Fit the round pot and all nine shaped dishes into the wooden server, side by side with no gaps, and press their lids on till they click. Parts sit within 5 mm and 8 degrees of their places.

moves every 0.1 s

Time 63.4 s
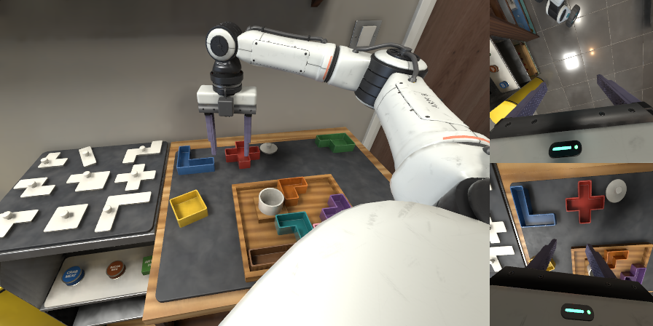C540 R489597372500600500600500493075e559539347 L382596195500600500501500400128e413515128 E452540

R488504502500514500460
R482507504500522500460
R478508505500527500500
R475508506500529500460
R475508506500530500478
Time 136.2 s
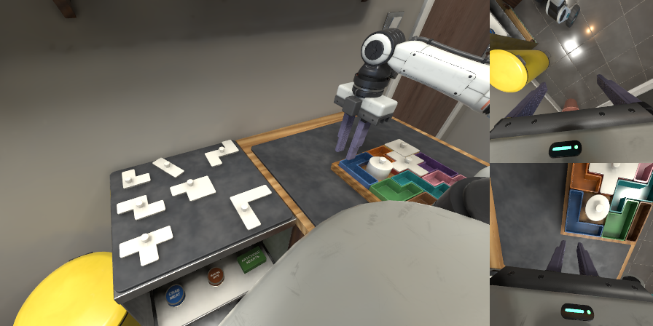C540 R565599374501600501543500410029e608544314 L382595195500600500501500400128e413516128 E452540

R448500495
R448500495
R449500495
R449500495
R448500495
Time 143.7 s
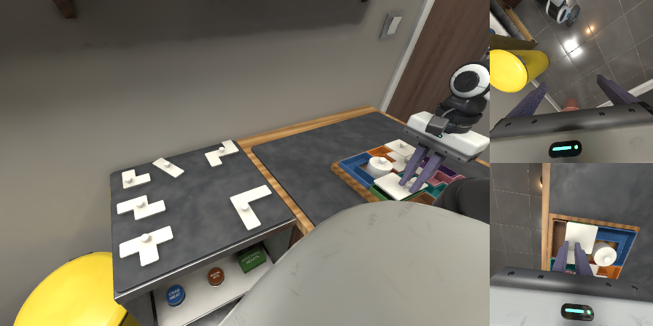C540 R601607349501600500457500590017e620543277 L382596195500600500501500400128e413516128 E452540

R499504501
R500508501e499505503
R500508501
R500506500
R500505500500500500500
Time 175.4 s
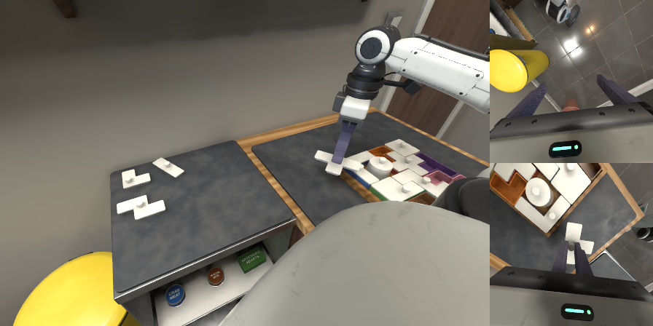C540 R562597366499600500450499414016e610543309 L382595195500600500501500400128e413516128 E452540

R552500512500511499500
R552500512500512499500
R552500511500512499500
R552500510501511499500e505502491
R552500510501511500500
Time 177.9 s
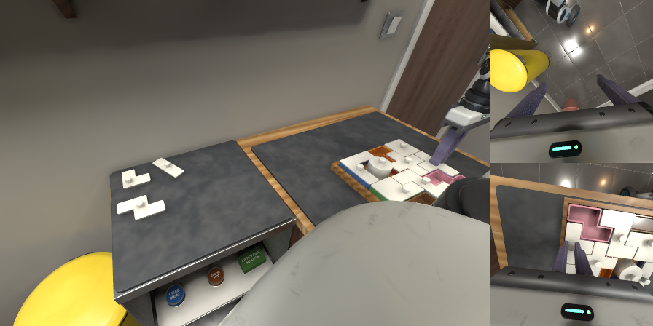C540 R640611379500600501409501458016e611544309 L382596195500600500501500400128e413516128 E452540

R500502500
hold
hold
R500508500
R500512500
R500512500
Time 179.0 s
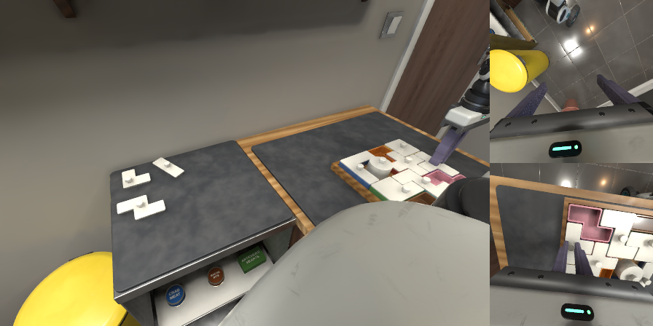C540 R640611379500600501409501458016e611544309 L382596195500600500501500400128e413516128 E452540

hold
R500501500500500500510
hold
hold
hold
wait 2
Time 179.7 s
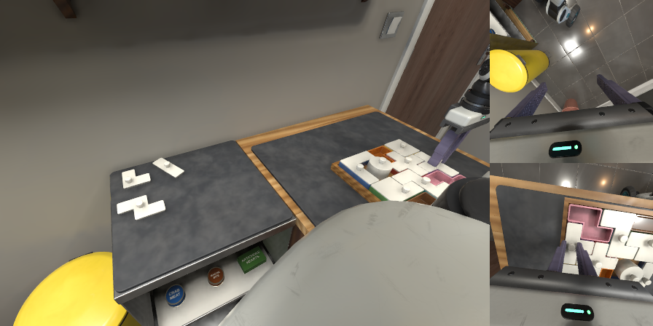C540 R640611379500600501409501458026e611544309 L382596195500600500501500400128e413516128 E452540

R499489500500500500503
R496478500
R480475500
R462478501501500501500
R452486501e506503487
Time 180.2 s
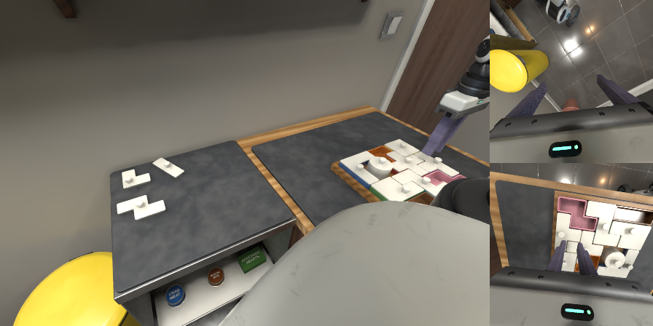C540 R626600379500600503409501458029e613542304 L382595195500600500501500400128e413516128 E452540

R447493501501500501500
R445497502502500502500
R445499501
R446501501501500502500
R445501501501500502500
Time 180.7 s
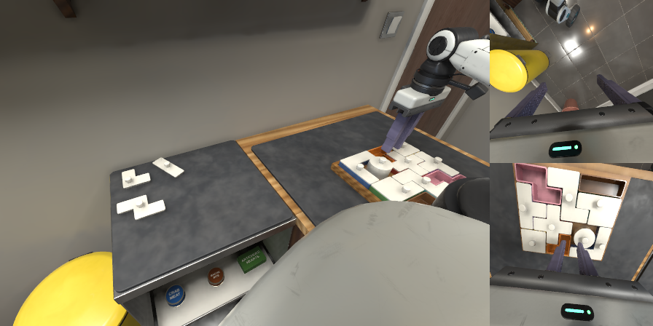C540 R599599380499600506409501458029e614543303 L382595195500600500501500400128e413515128 E452540

R445501501501500502500
R445500502502500501500e495502513
R446500501e493503515
R446500501501500502500e491501518
R446500502501500502500e489499520
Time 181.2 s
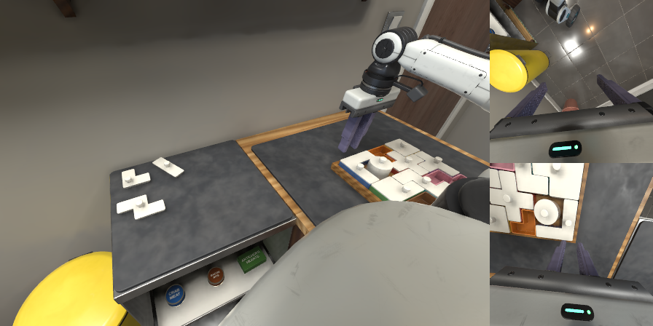C540 R568599380497600509409501458029e610543310 L382595195500600500501500400128e413516128 E452540

R446500502502500502500e487499522
R446500502e484500523
R446500501501500501500
R446500501502500501500
R446500501502500502500
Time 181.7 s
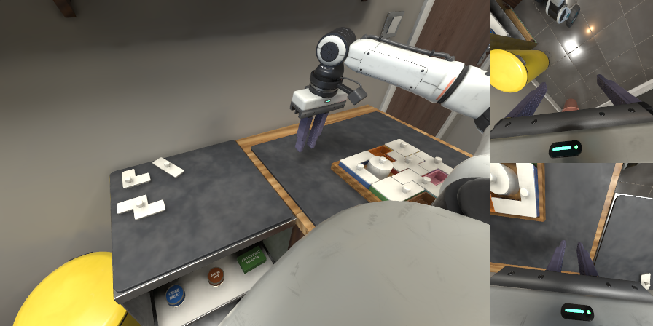C540 R538599381496599512409501459029e600543324 L382595195500600500501500400128e413515128 E452540

R446500501502500502500
R447500502
R447500502501500501500
R446500501502500501500
R446500501502500502500e462497520
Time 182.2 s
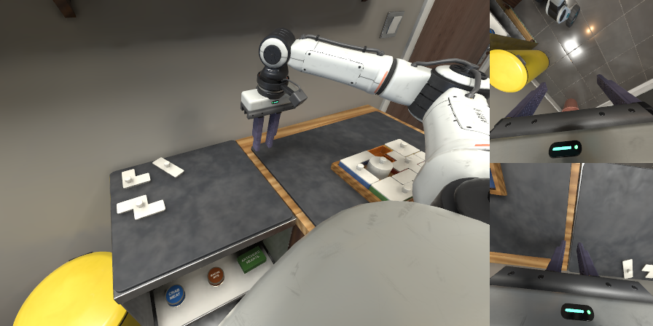C540 R508599382494599515409501459029e581543339 L382595195500600500501500400128e413516128 E452540

R446499502502500502500e460496518
R447499502502500501500e458497516
R446500501502500501500e456498514
R446499501502500501500
R447500501502500501500
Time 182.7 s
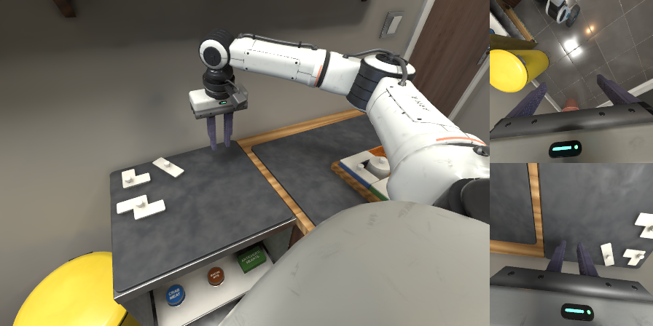C540 R478599383493598518409501459029e556541348 L382595195500600500501500400128e413515128 E452540

R446500502503500502500
R446501502
R447503501502500501500
R448508501502500501500
R452517501502500502500
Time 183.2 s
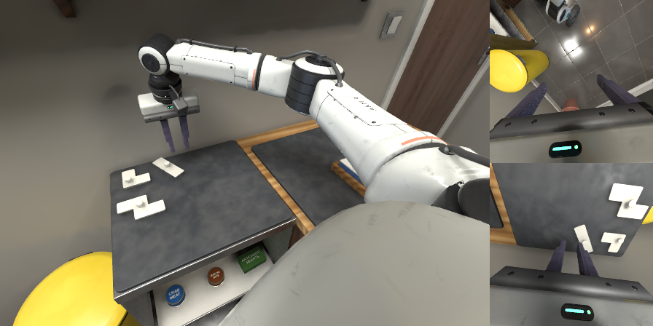C540 R448601383492598520409501460029e528542347 L382595195500600500501500400128e413515128 E452540

R458524502502500502500
R473524502502500501500e475507492
R488520501
R497511501
hold
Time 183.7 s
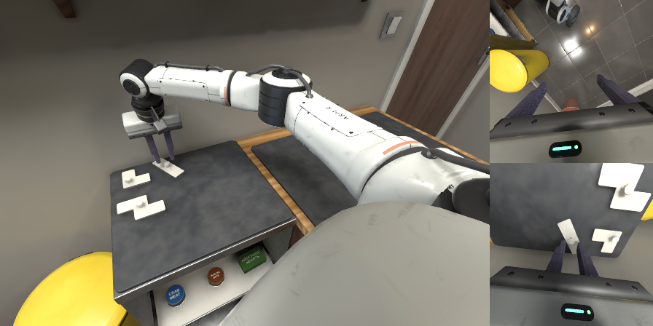C540 R438611384491597522408501460029e515546344 L382595195500600500501500400128e413516128 E452540

hold
hold
R500505500
R501511500
R501513500
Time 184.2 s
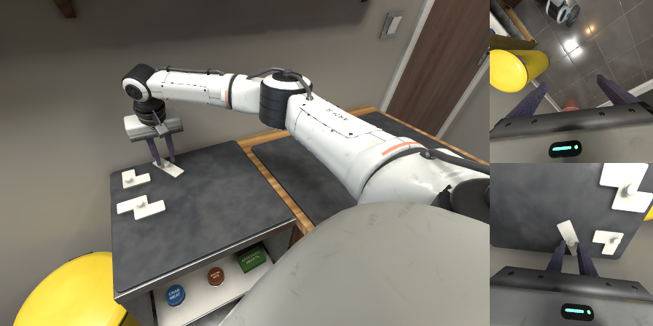C540 R438614384490597523408500460029e516547344 L382595195500600500501500400128e413516128 E452540

R500513500
R500510500
R500506500
hold
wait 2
R500500500500500500471
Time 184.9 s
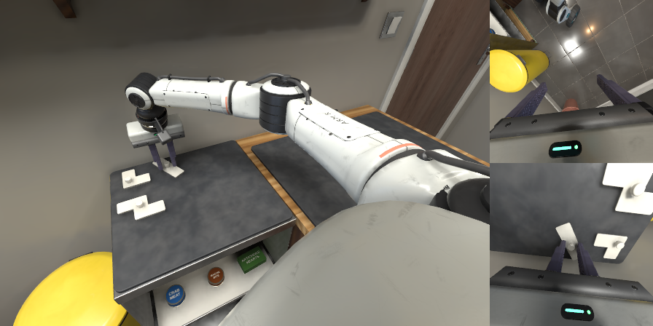C540 R438618384490597523408500460029e516549344 L382595195500600500501500400128e413516128 E452540

hold
hold
hold
hold
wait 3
R501489500
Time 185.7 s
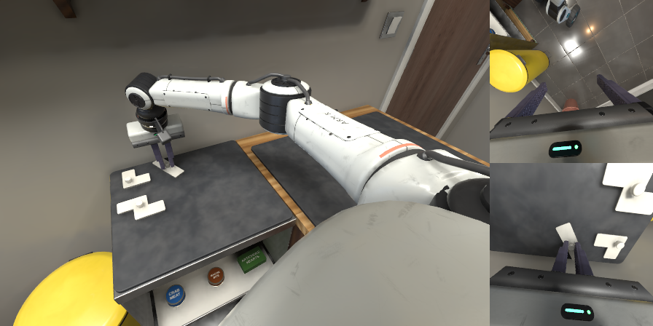C540 R438618384490597523408500460016e516549344 L382595195500600500501500400128e413516128 E452540

R505476500500502500500
R518467502500506500500
R532465503500510500500
R543472503500514500500e536486509
R550482502499516500500e540490508
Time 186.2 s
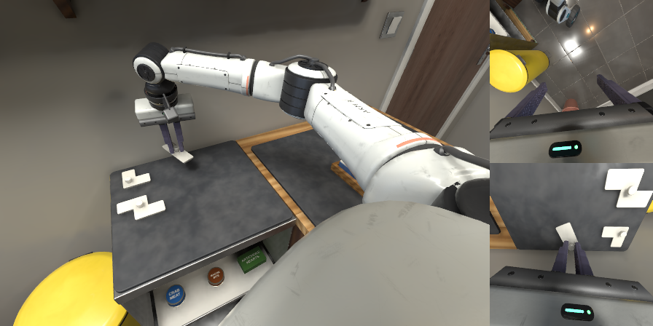C540 R451603385493597525404500473016e528543347 L382596195500600500501500400128e413516128 E452540

R554491501499517500500e543495506
R555497500499518499500e544497502
R556500499499518499500e542501500
R556500497499518499500e543503497
R556500495500518500500e544500494
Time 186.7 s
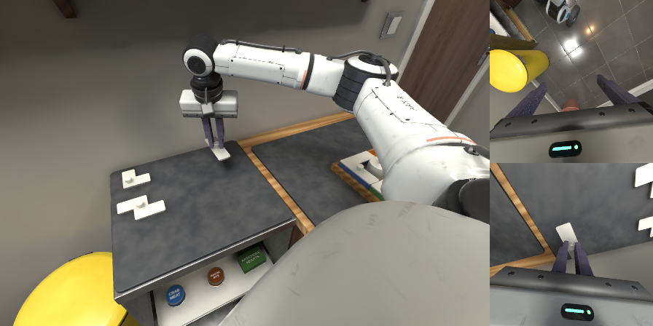C540 R481600384501597525400500506016e553542348 L382596195500600500501500400128e413516128 E452540

R555501494500518500500
R555501493499518499500
R555501492499518499500
R554500490499518500500
R554500489499518500500
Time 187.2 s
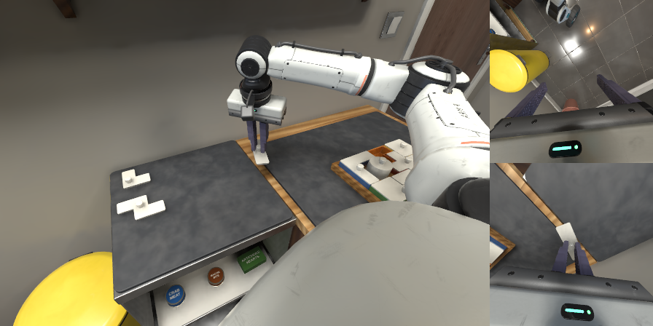C540 R512600380509597523408499540016e577542341 L382595195500600500501500400128e413516128 E452540

R553500488499518499500
R553500486500518499500
R552500485500518499500
R552500484499518500500
R552500482499518500500
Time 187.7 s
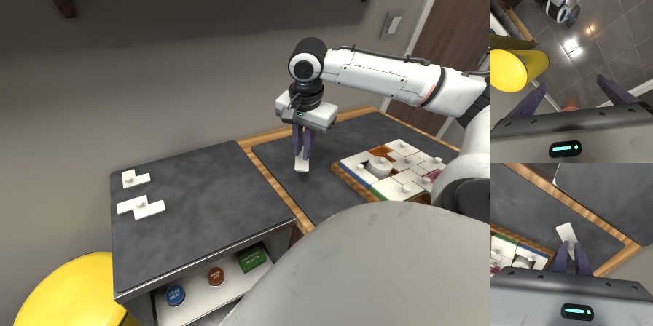C540 R544600371517597518430499571016e601542323 L382595195500600500501500400128e413516128 E452540

R551500481500518499500e530504467 Le500500500
R550500481500518499500
R549500480499518500500
R548500478499518500500
R547500477500519499500e520488460 Le500500500
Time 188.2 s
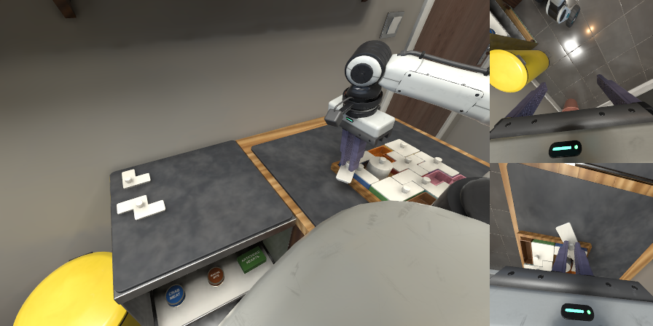C540 R569600361521597511456500590016e612544306 L382595195500600500501500400128e413516128 E452540

R546500477500519499500e516481460
R545500476499518500500e513481459
R544500476500518500500e510484459
R542500476500518500500
R540502476500518500500
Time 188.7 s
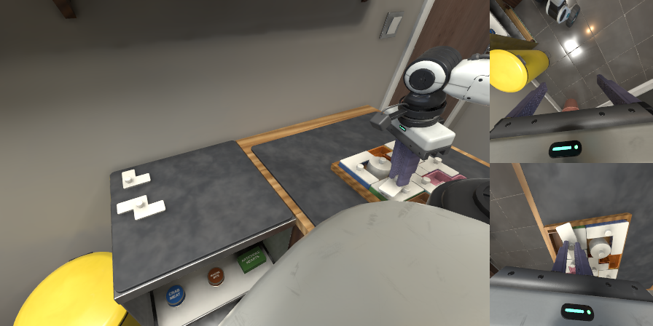C540 R594600348524597503490500599016e619535283 L382596195500600500501500400128e413516128 E452540

R537505477499517499500
R524511484499511499500
R510514493500505500500
R502509499
R500503500
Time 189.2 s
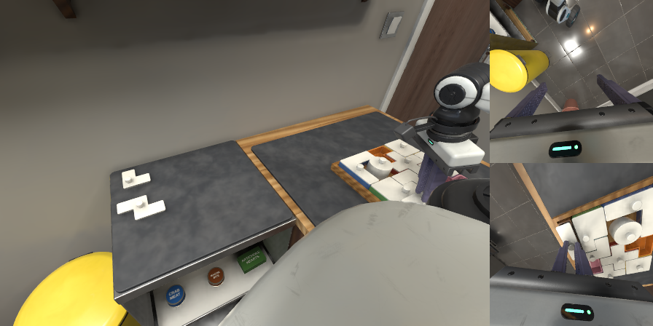C540 R605605341524597498508500600016e620535274 L382596195500600500501500400128e413516128 E452540

hold
hold
R500504501
R500508501
R500508500
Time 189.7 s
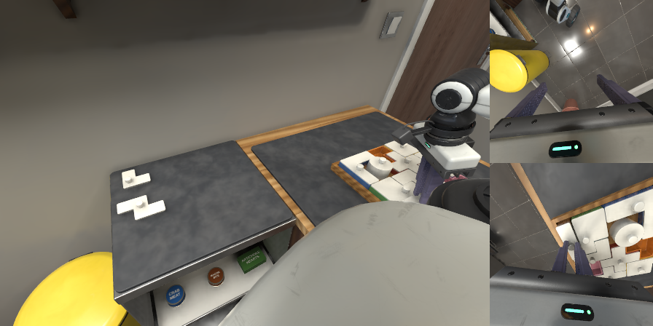C540 R605608341524597498508500600016e620535274 L382596195500600500501500400128e413516128 E452540

R500506500e500504501
R500506500e500505501
R500506500
hold
R500504500
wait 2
R500503501
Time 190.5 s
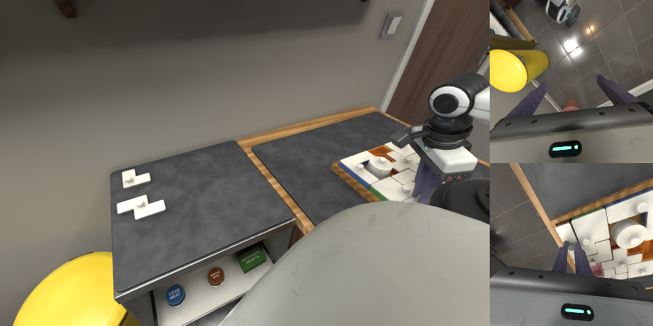C540 R605609341525597498508500600016e620536275 L382595195500600500501500400128e413516128 E452540

R500502502
R500501502
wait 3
R499501501
hold
hold
R498501500
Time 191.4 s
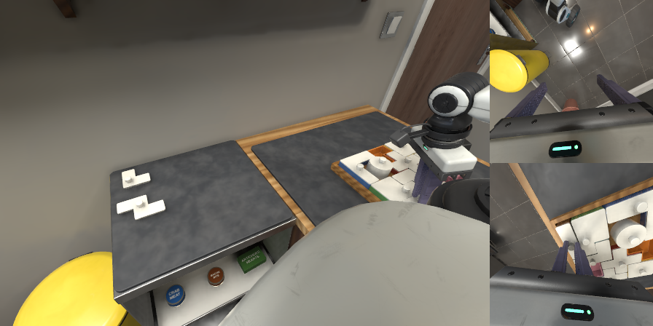C540 R605609341525597498508500600016e620536275 L382595195500600500501500400128e413516128 E452540

R498501499
hold
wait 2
R500501499
hold
hold
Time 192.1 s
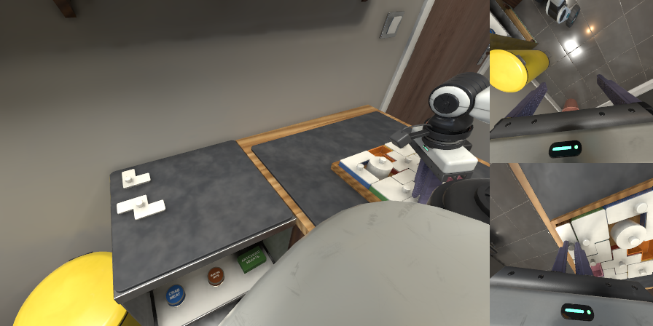C540 R605609341524597498508500600016e620536274 L382595195500600500501500400128e413516128 E452540

R501501499
R502501499
hold
hold
R501501500
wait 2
R501501501
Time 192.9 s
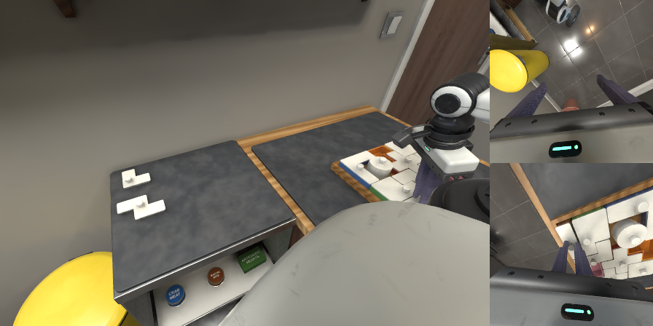C540 R605609341524597498508500600016e620536274 L382595195500600500501500400128e413516128 E452540

hold
hold
R500501501
hold
hold
R500501501
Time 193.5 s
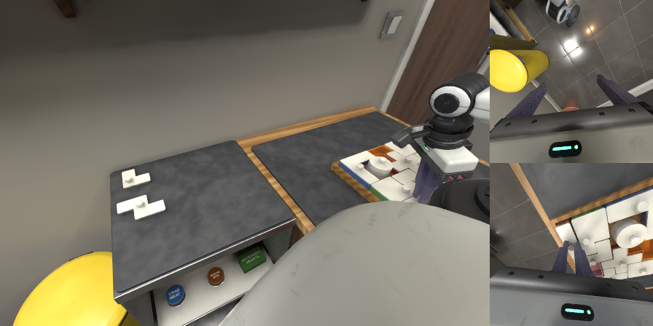C540 R606609341525597498508500600016e620536275 L382595195500600500501500400128e413516128 E452540

R499501502
hold
hold
hold
R500496500500499500500
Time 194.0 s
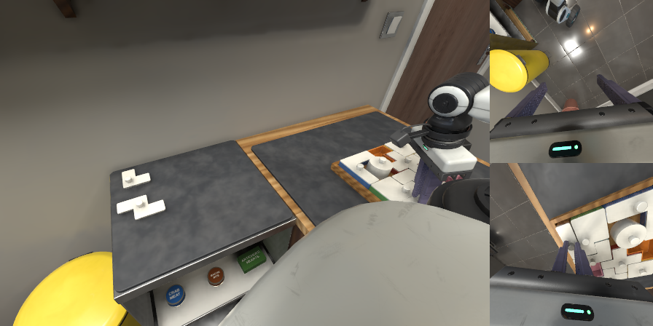C540 R605609341525597498508500600016e620536275 L382595195500600500501500400128e413516128 E452540

R500491499
R500490499
R500491499
R500495499
hold
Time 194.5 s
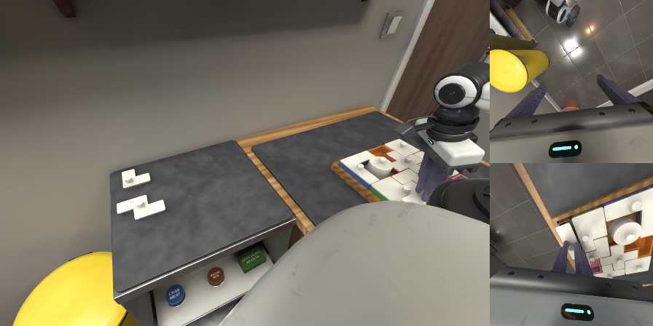C540 R605605341525597498507500600016e620535274 L382595195500600500501500400128e413516128 E452540

hold
R500503501500501499500
R500506501500502498500
R499506501
R499505500
